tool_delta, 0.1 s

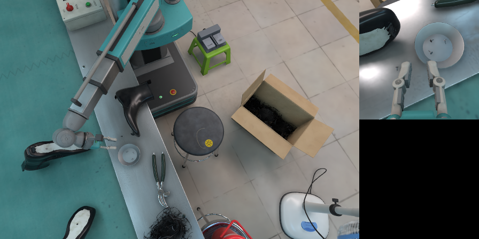R -283 924 195, 74 67 2, 3 0 -100, 21. Camera 1745, 0 95 31, 100 0 0

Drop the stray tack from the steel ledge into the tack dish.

R504475505501500499500
